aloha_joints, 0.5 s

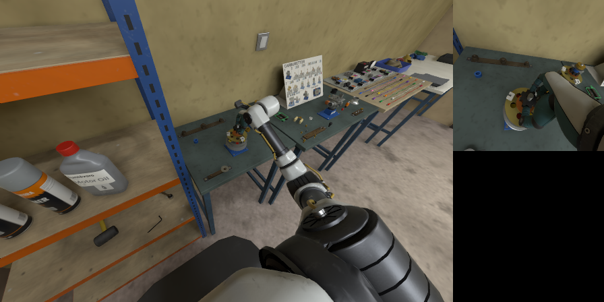R joints 23 40 102 38 -80 38, 545 -405 132, 13 31 -94, 91 -41 -1, 22, tips 17 21 107, 17 72 108, 6 45 63, -10 42 56, -22 42 51. Torso joints 360. Base. Head -31 46. Camera 74 -47 611, 57 -36 -73, -52 -85 1
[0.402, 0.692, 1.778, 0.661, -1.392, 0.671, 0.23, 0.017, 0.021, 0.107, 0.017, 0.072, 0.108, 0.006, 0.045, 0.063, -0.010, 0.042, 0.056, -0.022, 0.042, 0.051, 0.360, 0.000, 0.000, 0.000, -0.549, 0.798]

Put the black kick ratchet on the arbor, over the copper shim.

[0.369, 0.669, 1.752, 0.637, -1.343, 0.656, 0.08, 0.017, 0.027, 0.105, 0.018, 0.065, 0.106, 0.006, 0.045, 0.062, -0.010, 0.042, 0.057, -0.021, 0.042, 0.051, 0.360, 0.000, 0.000, 0.000, -0.548, 0.798]
